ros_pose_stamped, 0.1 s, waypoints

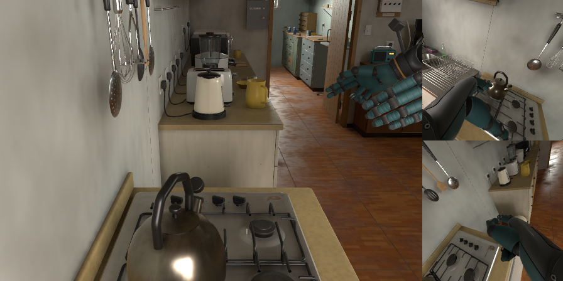R 364 43 323, 36 73 -58, 82 -55 -18, 40, tips 43 84 83, 25 133 108, 4 145 110, -8 25 91, -18 29 93. L 163 283 387, 78 0 -62, -4 -100 -5, 96, tips 15 12 123, 21 -106 124, 4 -106 125, -13 -107 122, -28 -104 102. Camera -89 971 561, 67 -66 -35, -70 -71 0
right_pose: {position: {x: 0.3644, y: 0.0426, z: 0.3235}, orientation: {x: -0.802, y: -0.382, z: -0.359, w: 0.285}}
right_gripper: {position: 0.0400}
right_thumb: {thumb_x: 0.0434, thumb_y: 0.0839, thumb_z: 0.0830}
right_index: {index_x: 0.0248, index_y: 0.1329, index_z: 0.1083}
right_middle: {middle_x: 0.0040, middle_y: 0.1449, middle_z: 0.1098}
right_ring: {ring_x: -0.0081, ring_y: 0.0254, ring_z: 0.0911}
right_little: {little_x: -0.0184, little_y: 0.0293, little_z: 0.0926}
left_pose: {position: {x: 0.1633, y: 0.2832, z: 0.3867}, orientation: {x: -0.899, y: 0.028, z: -0.436, w: 0.014}}
left_gripper: {position: 0.0960}
left_thumb: {thumb_x: 0.0150, thumb_y: 0.0120, thumb_z: 0.1231}
left_index: {index_x: 0.0211, index_y: -0.1056, index_z: 0.1242}
left_middle: {middle_x: 0.0040, middle_y: -0.1062, middle_z: 0.1253}
left_ring: {ring_x: -0.0126, ring_y: -0.1069, ring_z: 0.1215}
left_little: {little_x: -0.0282, little_y: -0.1044, little_z: 0.1022}

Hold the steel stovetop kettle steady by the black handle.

right_pose: {position: {x: 0.3644, y: 0.0515, z: 0.3204}, orientation: {x: -0.786, y: -0.408, z: -0.366, w: 0.287}}
right_gripper: {position: 0.0404}
right_thumb: {thumb_x: 0.0464, thumb_y: 0.0849, thumb_z: 0.0810}
right_index: {index_x: 0.0251, index_y: 0.1374, index_z: 0.1035}
right_middle: {middle_x: 0.0047, middle_y: 0.1440, middle_z: 0.1104}
right_ring: {ring_x: -0.0081, ring_y: 0.0224, ring_z: 0.0831}
right_little: {little_x: -0.0134, little_y: 0.0303, little_z: 0.0896}
left_pose: {position: {x: 0.1657, y: 0.2914, z: 0.3943}, orientation: {x: -0.899, y: 0.028, z: -0.436, w: 0.014}}
left_gripper: {position: 0.0910}
left_thumb: {thumb_x: 0.0150, thumb_y: 0.0040, thumb_z: 0.1241}
left_index: {index_x: 0.0211, index_y: -0.0976, index_z: 0.1252}
left_middle: {middle_x: 0.0040, middle_y: -0.0972, middle_z: 0.1253}
left_ring: {ring_x: -0.0126, ring_y: -0.0979, ring_z: 0.1215}
left_little: {little_x: -0.0282, little_y: -0.0984, little_z: 0.1052}
